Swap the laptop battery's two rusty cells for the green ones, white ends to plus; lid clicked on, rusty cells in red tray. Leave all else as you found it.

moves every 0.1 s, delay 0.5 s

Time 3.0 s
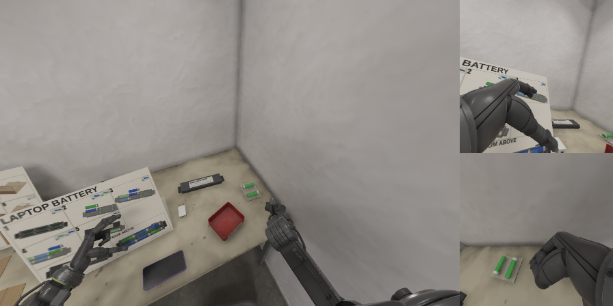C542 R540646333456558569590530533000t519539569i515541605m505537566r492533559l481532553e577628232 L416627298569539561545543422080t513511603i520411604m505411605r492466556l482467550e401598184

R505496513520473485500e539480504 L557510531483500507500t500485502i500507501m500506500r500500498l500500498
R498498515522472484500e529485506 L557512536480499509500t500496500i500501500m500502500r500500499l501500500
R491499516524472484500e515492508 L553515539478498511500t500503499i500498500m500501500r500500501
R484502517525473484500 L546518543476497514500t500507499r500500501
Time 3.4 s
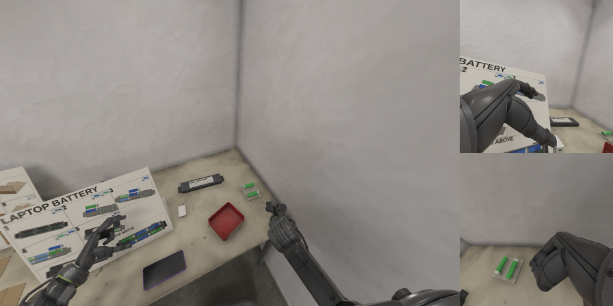C542 R541645334453556568588525540000t518537568i514541605m505536563r492534556l481533550e580626232 L420628300569541560545541420076t513506604i520419605m505415605r492466556l482467550e400599186

R477503518526473484500 L541521547474497517500
R471504518526474483500 L534525551472496521500
R465507518525475483500 L527528554472495524500
R460510517525475482500e410529509 L515531552474494526500
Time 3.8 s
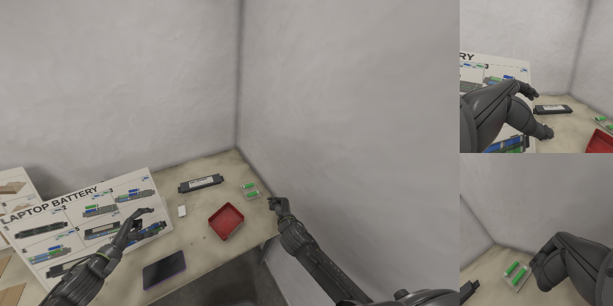C542 R542644339441550564571495570000t517537568i515540605m505536563r492534556l481533550e593620233 L440633312565558550542527413061t513496605i520423606m505420605r492466555l482467549e389600208

R453512516525476483500e425520524 L502532548478493526500
R447511516526476483500e455509539 L493529538483494524500
R443510516527476482500e480502550 L489523526489495519500
R440510516525477481500e494497556 L492515514494497512500
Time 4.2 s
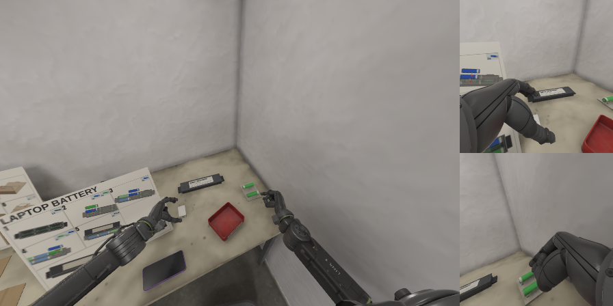C542 R535644344432544559547465581000t517537568i515540605m505536563r492534556l481533550e587624234 L452641326552578535543511411070t513502605i520419606m505419605r492466556l483467550e392606230

R437510514523477480500e497493559 L495507506498498506500
R435511512520478479500e492489558
R434511509517479477500
R432511506513480476500
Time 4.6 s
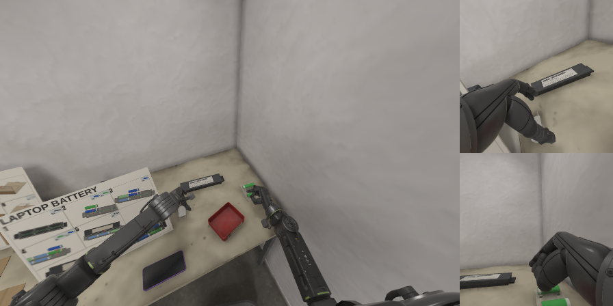C542 R520648350425542551514435575000t517537568i515540605m505536563r492534556l481533550e562632240 L453652342524596513549499413070t513502605i520419606m505419605r492466556l483467550e406612255

R432511501508481474500
R434509495503483471500
R439507489497486469500
R451505487495490472500e505476543 L500499499
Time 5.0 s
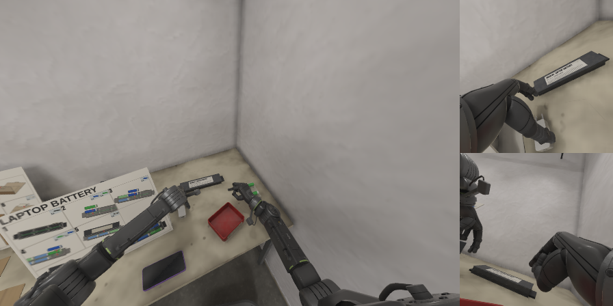C542 R499652355422546543479417552000t517537568i515540605m505536563r492534556l481533550e558630258 L451656345513599508551500414070t513502605i520419606m505419605r492466556l483467550e410612260

R466503488494495478500e506476539
R481501492496498486500e504482527
R492499495e503488516
Re500495507
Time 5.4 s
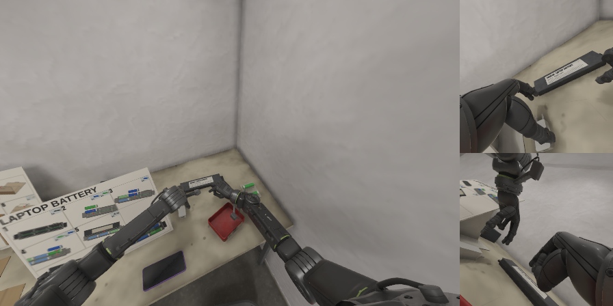C542 R473657355432567530442426533000t517537568i515540605m505536563r492534556l481533550e554623277 L451656345513599508551500414070t513502605i520419606m505419605r492466556l483467550e410612260

hold
hold
hold
hold
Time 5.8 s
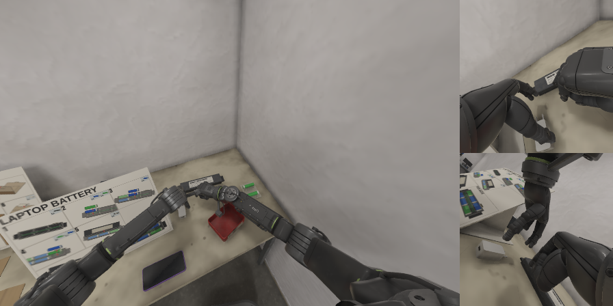C542 R462659351448583522424444532000t517537568i515540605m505536563r492534556l481533550e555617286 L451656345513599508551500414070t513502605i520419606m505419605r492466556l483467550e410612260

hold
R501498498 L501499498
hold
R501498498
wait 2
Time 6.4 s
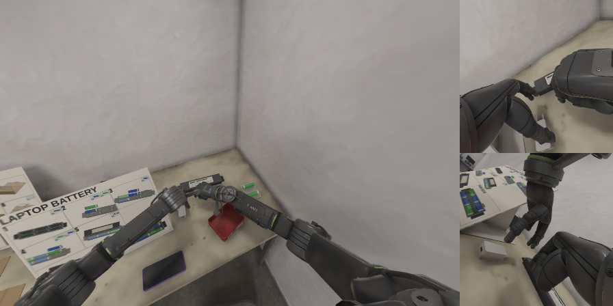C542 R462659351450584521423445533000t517537568i515540605m505536563r492534556l481533550e556616288 L451656345513599508551500414070t513502605i520419606m505419605r492466556l483467550e410612260

hold
Re495503496
Re490509489
Re484513482
Re479515478
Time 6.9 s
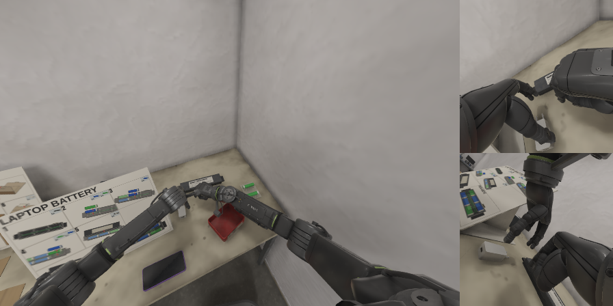C542 R462659351450584521423445532000t517537568i515540605m505536563r492534556l481533550e556616288 L451656345513599508551500414070t513502605i520419606m505419605r492466556l483467550e410612260

Re476513478
R501499499500500499500e477511480
R501500499e483506487
hold
hold
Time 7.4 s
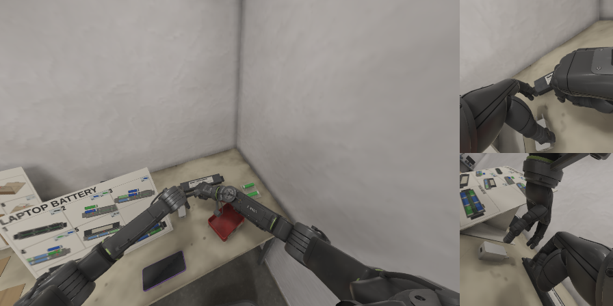C542 R462659351449584521423445532000t517537568i515540605m505536563r492534556l481533550e554618285 L451656345513599508551500414070t513502605i520419606m505419605r492466556l483467550e410612260

hold
hold
B503500498
B511498490
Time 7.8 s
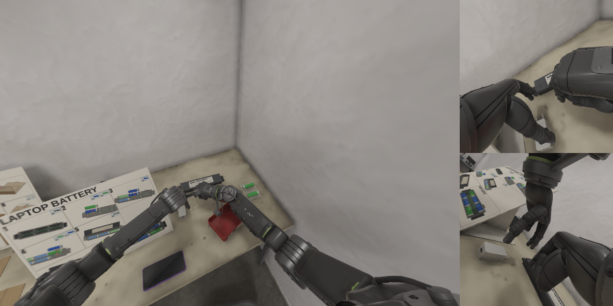C542 R462659351450584521422446532000t517537568i515540605m505536563r492534556l481533550e546623278 L451656345513599508551500414070t513502605i520419606m505419605r492466556l483467550e410612260

B523496478
B536494467
B545493459
B549491456
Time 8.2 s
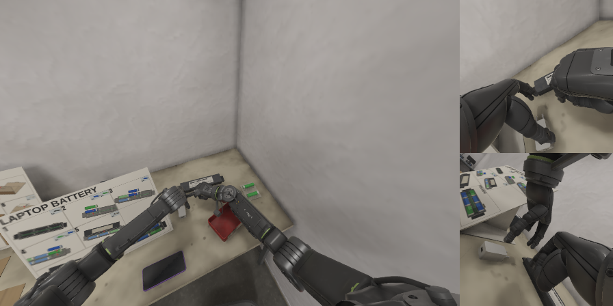C542 R462659351450584521422446532000t517537568i515540605m505536563r492534556l481533550e546623278 L451656345513599508551500414070t513502605i520419606m505419605r492466556l483467550e410612260

B547491456
B542492461
B532495470
B520497482
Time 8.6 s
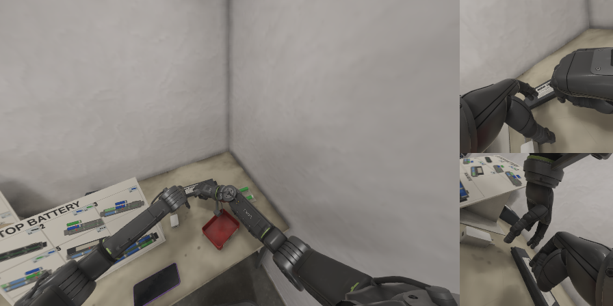C542 R462659352450584521422446532000t517537568i515540605m505536563r492534556l481533550e546623279 L451656346514599508551500414070t513502605i520419606m505419605r492466556l483467550e411612261

hold
hold
hold
hold
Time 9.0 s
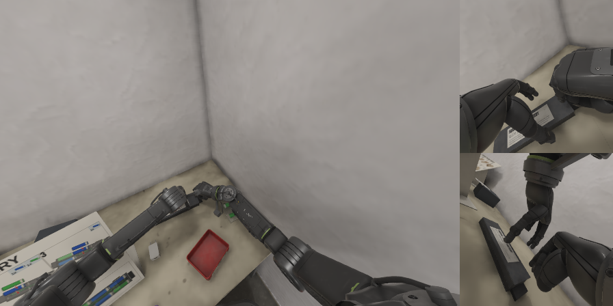C542 R462659350450584521422446533000t517537568i515540605m505536563r492534556l481533550e546623276 L451657344513599508551500414070t513502605i520419606m505419605r492466556l483467550e410612258

hold
R499508501 L500507502
R497515499 L499513500
R495522497 L499521499
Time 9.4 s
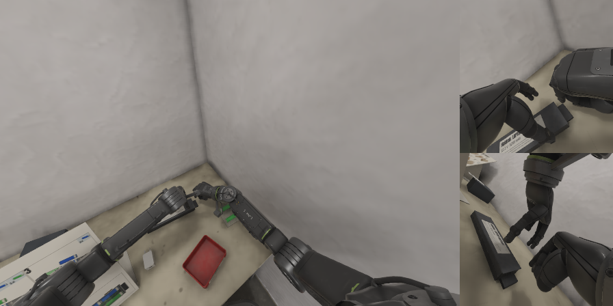C542 R462659350450584521422446532000t517537568i515540605m505536563r492534556l481533550e547623277 L451656344513599508551500414070t513502605i520419606m505419605r492466556l483467550e410612260

R495526497500500500500 L499525499500500500500
R496523498e488494506 L499525499
R498519499e492494507 L500522499
R500514499e495495507 L500517499
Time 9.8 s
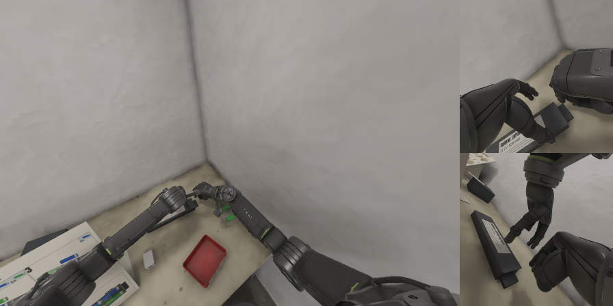C542 R462660351450584521422446532000t517537568i515540605m505536563r492534556l481533550e546622277 L451657345513599508551500414070t513502605i520419606m505419605r492466556l483467550e410612260

R501513499e494496506 L501513499
R501511499e494496506 L501508499
R501510499e493495506 L501504499
R501507499e495496504
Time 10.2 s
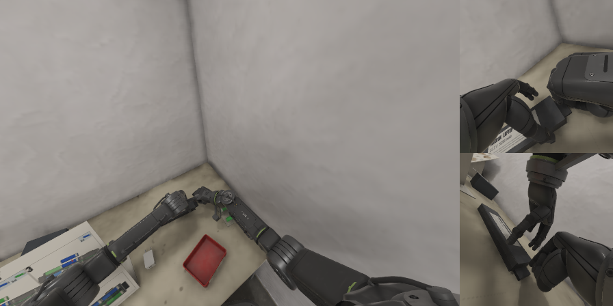C542 R460669350450584521423446532000t517537568i515540605m505536563r492534556l481533550e541621279 L450667345514599508551500414070t513502605i520419606m505419605r492466556l483467550e413614259

hold
hold
hold
hold
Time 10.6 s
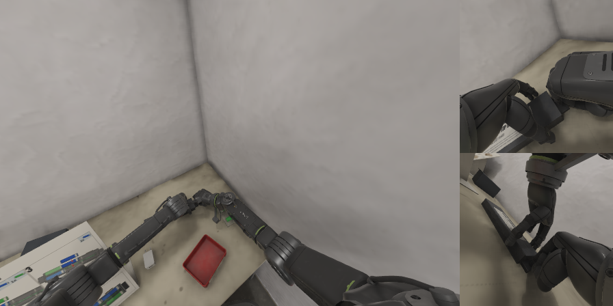C542 R460673351450584521423445532000t517537568i515540605m505536563r492534556l481533550e539620280 L450670345514599508551500414070t513502605i520419606m505419605r492466556l483467550e414615259

hold
Ri500498499 L499500501
hold
hold
Ri500499500
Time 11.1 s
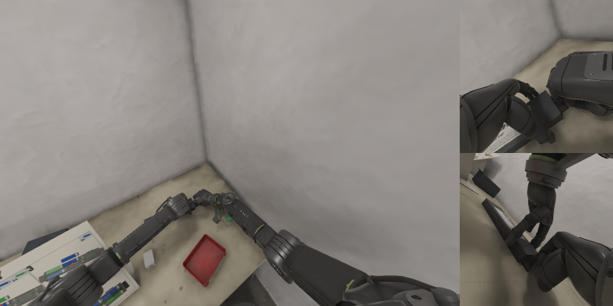C542 R459673351449584521423445532000t517537568i514541605m505536563r492534556l481533550e539620282 L450671346513599508551500414070t513502605i520419606m505419605r492466556l483467550e414615260

hold
hold
Ri500498499 Lt500496500i500504500m500505500
hold
Lt500496500i500504500m500505500
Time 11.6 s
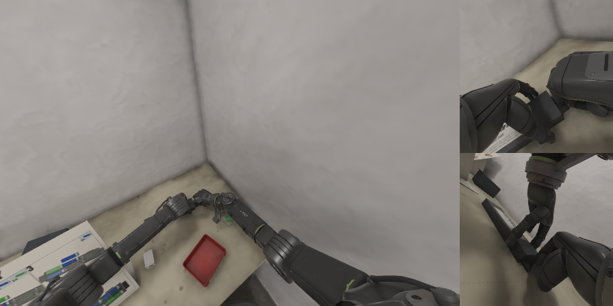C542 R459673351449584521423445532000t517537568i514540605m505536563r492534556l481533550e539620282 L450671346513599508551500414070t513502605i520419606m505419605r492466556l483467550e414615260

Lt500496500i500504500m500505500
Lt500496500i500504500m500505500
Ri500496499 Lt500496500i500504500m501500500
Lt500496500i500499500m500499500
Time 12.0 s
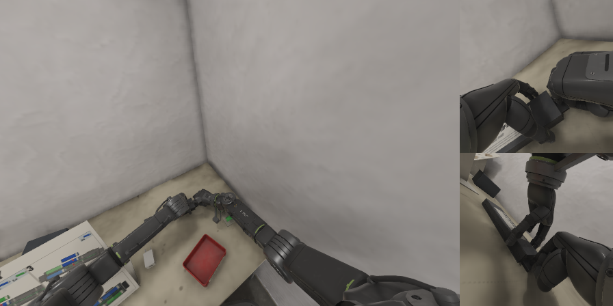C542 R459673351449584521423445532000t517537568i514542605m505536563r492534556l481533550e539620282 L450671346513599508551500414064t513499605i520422606m505423605r492466556l483467550e414615260

Ri501496499 Lt500496500m500499500
hold
Lt500496500i500502500m500503500
Ri500496498 Lt501484499i500509500m500509499r500500498l500500498
Ri500495498 Lt502472495i499515499m500515497
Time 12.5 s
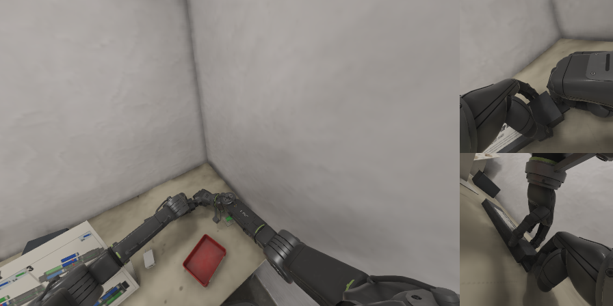C542 R459673351449584521423445532000t517537568i514541605m505536563r492534556l481533550e539620282 L449671346513599508551500414056t513495605i520426605m506425605r492466556l483467550e414615260

L500499500t502469493i499516499m500517497r500500497
L500497500t502468493i499517499m499518497l500500498
L500495500t502468492i499517499r500500498
L500494501r500500498l501500498
L500494500r500500498l501500498
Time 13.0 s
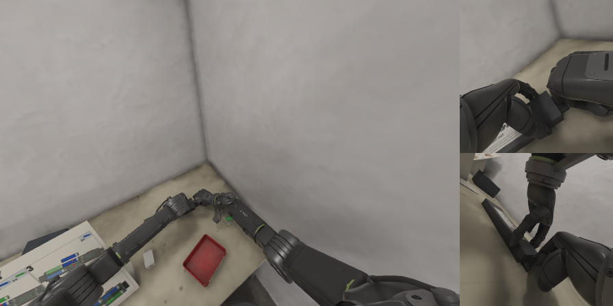C542 R459673351449584521423445532000t517537568i514541605m505536563r492534556l481533550e539620282 L450671346513599508551500414053t513491605i520426605m506426605r492466554l482467549e414615260

Ri501494498 L500495500
L500495500r500500498l500500498
hold
hold
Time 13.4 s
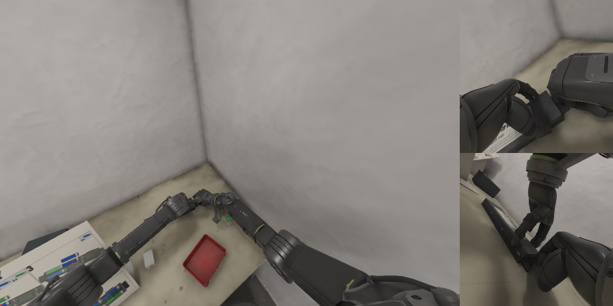C542 R459673351449584521423445532000t517537568i514541605m505536563r492534556l481533550e539620282 L450669346513599508551500414052t513491605i520426605m505426605r492466552l482467547e413615260

Lr500499498l500499499
hold
hold
R505498498500502502500 L500493501
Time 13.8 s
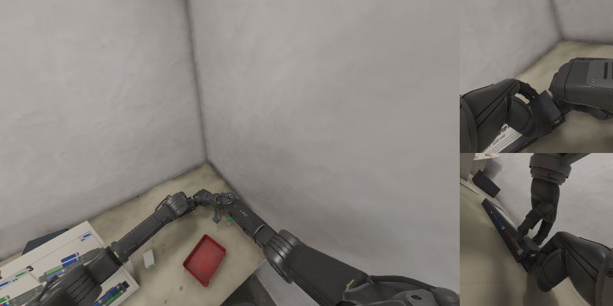C542 R459673351449584521423445532000t517537568i514541605m505536563r492534556l481533550e539620282 L450668346513599508551500414052t513491605i520426605m505426605r492466550l482467545e413614260

R509490497499504505500e520508493 L500486504
R516481491497507509500 L499481516r499499499l500499499
R523474481495509513500 L499481530
R533474466492511517500i500501500 L499485544e518485535
R540478455489512519500 L499490554e526482542
R544481449486513520500 L498499557500499500500
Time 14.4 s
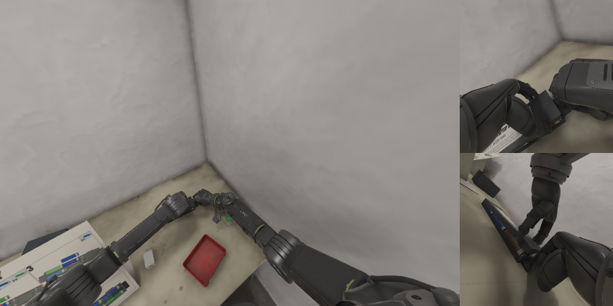C542 R460673351449583521423445533000t517537568i514540605m505536563r492534556l481533550e539620281 L450667346514599508551500414052t513491605i520426605m505426605r492466548l482466544e413614260

R544483447485513521500 L498507553
R544484446485513522500 L498517537
R545486446485513522500 L499522520501500501500
R545487445485512521500 L499522506
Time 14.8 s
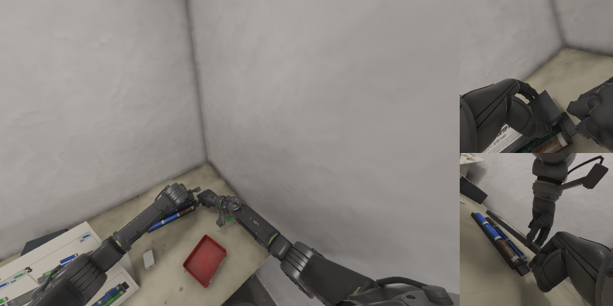C542 R468665344439576522437437545000t517537568i515537604m505536563r492534556l481533550e557627268 L449661356514599508551499414052t513491605i520426605m505426605r491465547l482465543e417610269

R546489446485511521500e504491419 L499519500
R546491446486509521500 L499516498
R547494447486507521500e502480431 L500514499
R547496447487505521500e508476442 L500509499
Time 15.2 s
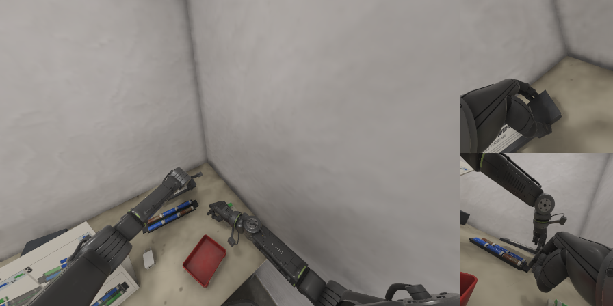C542 R480660328428566521458434562000t517537568i515537603m505536563r492534556l481533550e568630250 L448664372514599507552498414052t513491605i520426605m505426605r491465547l482465543e427605279

R548498448487504521500e510474450
R548501448488503522500 L500501499
R548503449488501522500
R546504450489500521500 Lt501468492m500517496r500499500
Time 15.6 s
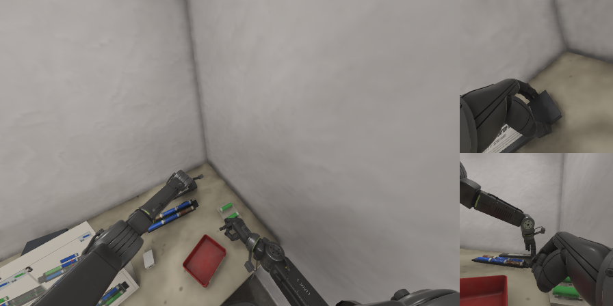C542 R497655309415549520485441579000t517537568i515537603m505536563r492534556l481533550e572626218 L448671374513599508551500414052t513491605i520426605m505426605r491465547l482465543e433605282

R543503454490500519500
R535502462492500516500
R525502472494500512500
R514501484
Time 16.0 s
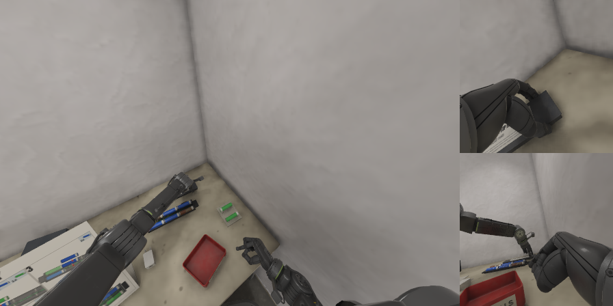C542 R511654293407533519500450587000t517537568i515537603m505536563r492534556l481533550e575619205 L448673375513599508552500414052t513491605i520426605m505426605r491465547l482465543e433605282

hold
hold
hold
hold
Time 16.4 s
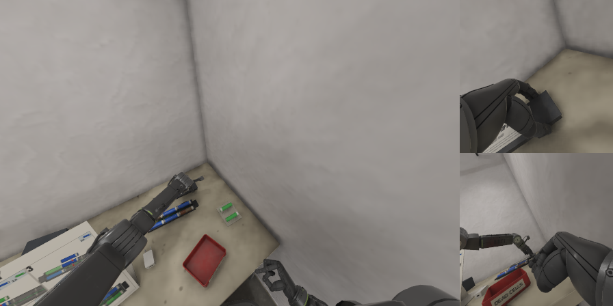C542 R527655277402512517511464593000t517537568i515537603m505536563r492534556l481533550e579611196 L448673375513599508552500414052t512491605i520426605m505426605r491464547l482465543e434605282

hold
hold
R499500499
hold
hold
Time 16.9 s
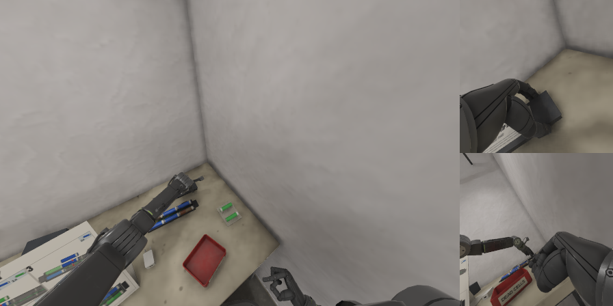C542 R529655274402508516512466593000t517537568i515537603m505536563r492534556l481533550e580610195 L448673375513599508552500414052t512491605i520426605m505426605r491464547l482465543e434605282

L500501499t501483498i499509500m500509499
Lt500499500i500501500m500501500
R500500499 Lt500501500i500499500m500499500
L500500499t500501500i500498500m500498500
L500495499t500501500i500497500m500497500
L500489499t500501500i500497500m500496501
L500481499t500510499i500492500m500492500r500500501l500502502
L500476499t500507500i500495500m500494501r500502505l501502503
L500477499i500498500m500498500r500501504l501502505
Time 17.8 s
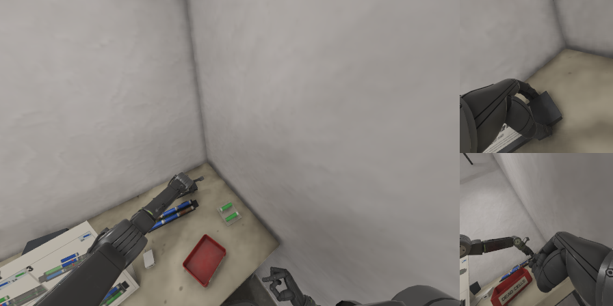C542 R529655274402508516512466593000t517537568i515537603m505536563r492534556l481533550e579610195 L448673375513599508552500414056t512494605i520425605m505426604r491464547l482465543e434605282

L500481499t501500500i500503500m500502500l500501504
Lm500503500r500502503
Lt500499500r500502503
L500498499r500501503l501500501
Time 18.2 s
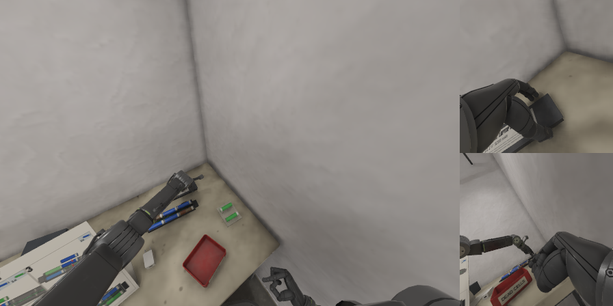C542 R529655274402508516512466593000t517537568i515537603m505536563r492534556l481533550e580610195 L448668374513599508552500414069t512501604i520418605m505418605r491465549l482466544e431605281

Ll501500501
Ll501500501
Lr500499501l500500501
Ll500500501
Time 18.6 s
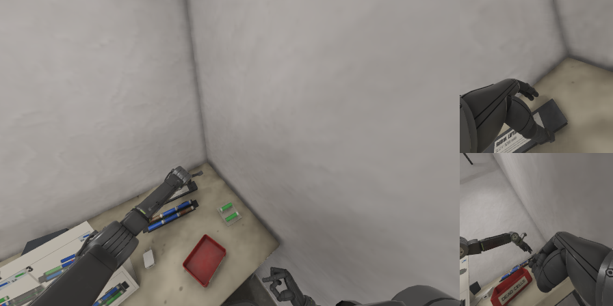C542 R529655274402508516512466593000t517537568i515537603m505536563r492534556l481533550e580610195 L448664375513599508552500414067t513501604i520421606m505420605r491466553l482467548e429605281

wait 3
L500497491502500500500t500494500i500505500m500505500
L501494482505499501500t500489500i500510500m500511500e481509484
L501492468508499502500t500488500i500511500m500512500
L502491456509499502500t500489500i500511500m500512500
L501493446507500501500t500489500i500511500m500512500
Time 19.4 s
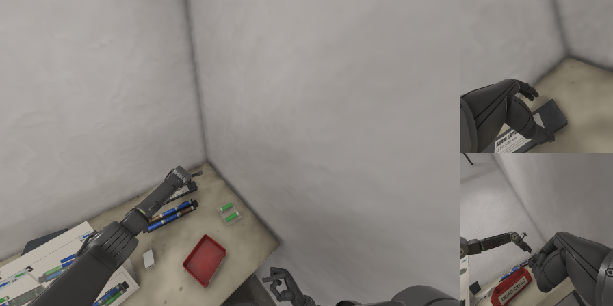C542 R529655274402508516512466593000t517537568i515537603m505536563r492534556l481533550e580610195 L448663374513599508552500414067t512501604i520421606m505421605r492466556l482467550e429605281

L502495441t500490500i500510500m500505500
L501500443499501497500t500495500i500506500m500505500
L501505448495501495500t500497500i500504500m500503500e475504468
L501507459493501494500m500503499
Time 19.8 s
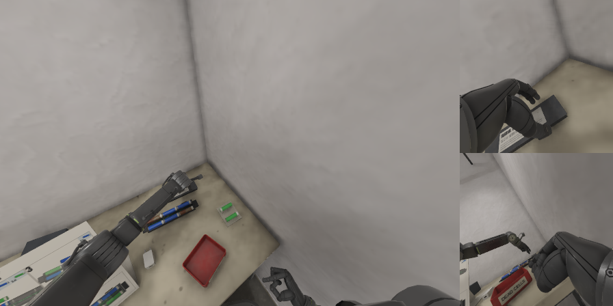C542 R529655274402508516512466593000t517537568i515537603m505536563r492534556l481533550e580610195 L448661366511598515552507415043t513489605i520433606m505433605r492466556l482467550e421609272

L501506471493501495500t501489497i499507498m500506498r500500498l500500499
L501504484495501497500t500498499i500501499m500501499r500501500l501500500
L500502492t500500501i500499500m500500501r500500501
L500501497t500504501r500500501l500500501
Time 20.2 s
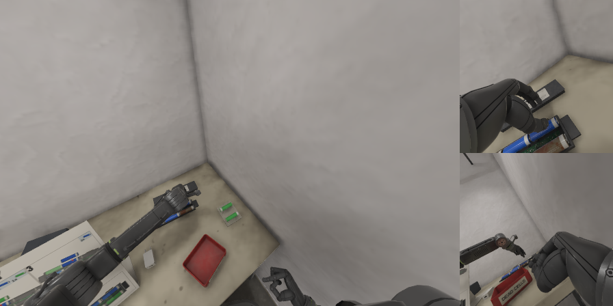C542 R529655274402508516512466593000t517537568i515537603m505536563r492534556l481533550e580610195 L449660348513598517552508415026t513481605i520442606m505441605r492466556l482467550e411614258

Lt500502501m500499501
hold
hold
L502506499502500501500
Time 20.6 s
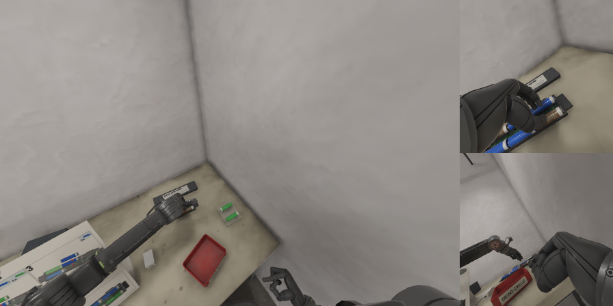C542 R529655274402508516512466593000t517537568i515537603m505536563r492534556l481533550e580610195 L449662340517598511552501414017t513475603i519446604m505444604r492467555l482467550e408613255

L503514500504501502500
L504519499504501503500
L503517500503501502500
L501514499
L500512499
L500511499
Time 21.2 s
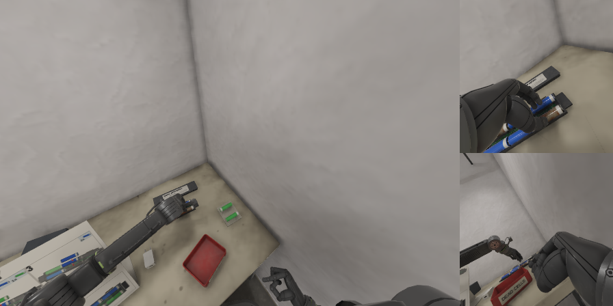C542 R529655274402508516512466593000t517537568i515537603m505536563r492534556l481533550e580610195 L449663340517598511551500414022t513479605i520443605m505443605r492466556l482467550e408613254

L500509499
L500506499
L500504499
hold
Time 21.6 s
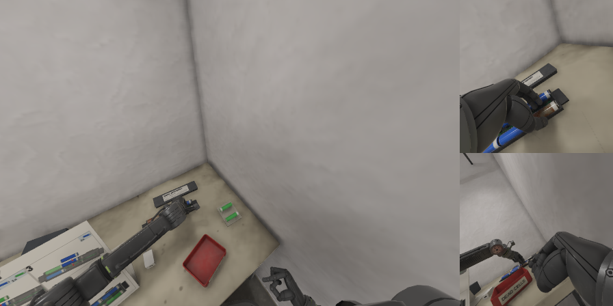C542 R529655274402508516512466593000t517537568i515537603m505536563r492534556l481533550e580610195 L450669340515598514550505414022t513478605i520443605m505443605r492466556l482467550e410616253

hold
Lt500494500
hold
hold
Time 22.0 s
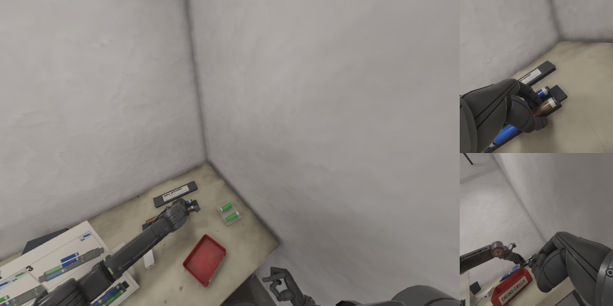C542 R529655274402508516512466593000t517537568i515537603m505536563r492534556l481533550e579610196 L450672340515598515551505414023t513478605i520443605m505443605r492466556l482467550e411617253

Lt500495500
Lt500495500
Lt500499500
Lt500495498i500503499m500503499r500500499l500500499
